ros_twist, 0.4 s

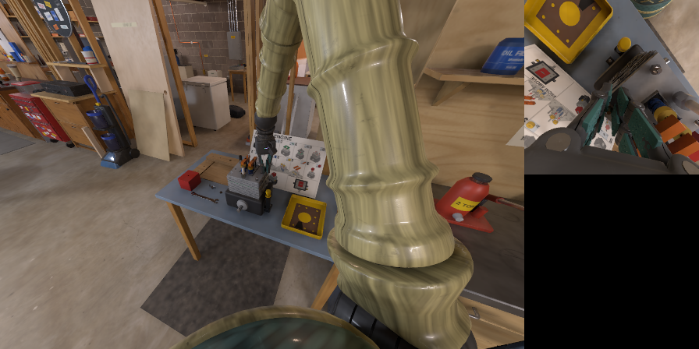R 668 -404 214, 0 0 -100, 42 91 0, 12. Base. Head -32 38. Camera 124 -47 683, 67 -42 -62, -53 -85 0

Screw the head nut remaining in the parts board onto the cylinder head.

twist: {linear: {x: -0.001, y: -0.032, z: -0.001}, angular: {x: 0.00, y: 0.00, z: 2.21}}
gripper: {position: 0.022}
cmd_vel: {linear: {x: 0.000, y: 0.000}, angular: {z: 0.000}}
head: {pan: 0.00, tilt: 0.00}
